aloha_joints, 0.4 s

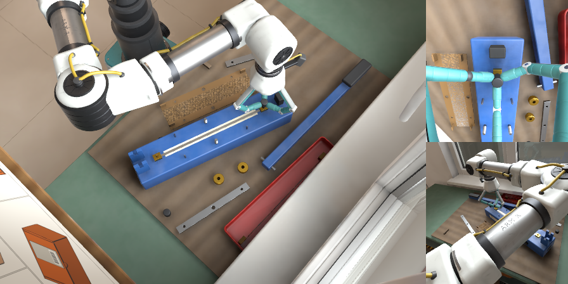R joints 109 41 -96 110 97 -88 128, 595 -138 73, 0 0 -100, 51 -86 0, 12, tips 0 -12 166, 11 7 167, -11 6 167. Torso joints 238. Base. Camera 818 -594 1136, -24 27 -93, 82 57 -5
[1.895, 0.712, -1.682, 1.926, 1.692, -1.533, 2.238, 0.07, 0.000, -0.012, 0.166, 0.011, 0.007, 0.167, -0.011, 0.006, 0.167, 0.238, 0.000, 0.000, 0.000]

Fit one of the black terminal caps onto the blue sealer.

[1.876, 0.713, -1.691, 1.927, 1.672, -1.519, 2.240, 0.00, 0.000, -0.003, 0.161, -0.003, -0.001, 0.158, 0.004, -0.001, 0.159, 0.238, 0.000, 0.000, 0.000]
